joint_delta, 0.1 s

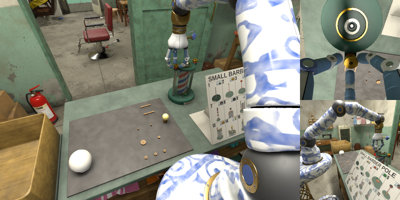R joints 40 47 22 66 -17 71 -163, 566 -279 230, -1 0 -100, -81 59 1, 30, tips 0 -23 146, 20 12 147, -20 12 147. Torso joints 592. Base. Camera 103 212 589, 61 -44 -66, -59 -80 -1

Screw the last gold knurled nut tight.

R498499492500507499534491t500505500i496498500m504497500 B500500500
